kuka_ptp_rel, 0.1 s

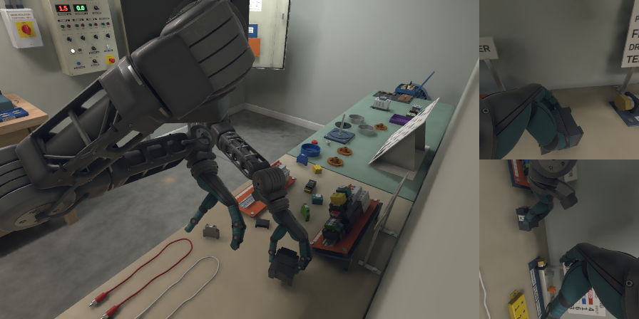R joints -60 12 -50 132 -85 -105 52, 34 -193 213, -34 -61 -72, 89 -45 -4, 96, tips 15 -12 123, 21 106 124, 4 106 125, -13 107 122. L joints -2 12 -64 97 8 -38 39, 221 -175 76, -28 -43 -86, -83 56 -1, 52, tips 17 -13 124, 21 -81 125, 4 -81 125, -13 -80 121. Torso joints 598. Base. Camera 40 -648 687, 10 85 -51, 99 -10 2

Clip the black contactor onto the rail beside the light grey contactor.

L: PTP_REL {A1 -0.46, A2 2.53, A3 -0.69, A4 3.72, A5 -3.67, A6 -3.55, A7 0.47}
L: GRIP(37.8)
